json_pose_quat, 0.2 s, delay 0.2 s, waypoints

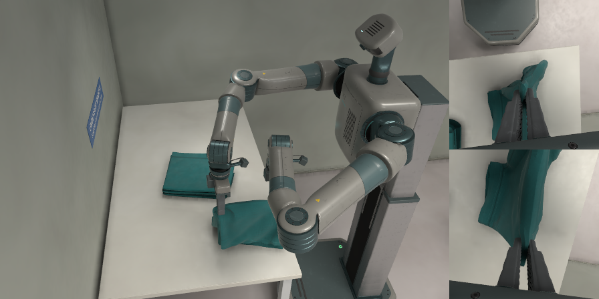R 602 171 995, 0 0 -100, -10 99 0, 10. L 403 152 995, 0 0 -100, -10 99 0, 8. Base. Camera 653 1152 2007, -5 -80 -60, -100 7 -1
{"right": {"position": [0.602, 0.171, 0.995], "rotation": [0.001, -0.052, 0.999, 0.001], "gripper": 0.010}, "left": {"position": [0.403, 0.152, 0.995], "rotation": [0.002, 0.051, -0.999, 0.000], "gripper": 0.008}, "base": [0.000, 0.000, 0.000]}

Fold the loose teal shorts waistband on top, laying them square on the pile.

{"right": {"position": [0.612, 0.162, 1.034], "rotation": [-0.002, -0.049, 0.999, 0.001], "gripper": 0.007}, "left": {"position": [0.412, 0.142, 1.034], "rotation": [0.000, 0.050, -0.999, -0.001], "gripper": 0.004}, "base": [0.001, 0.000, 0.000]}
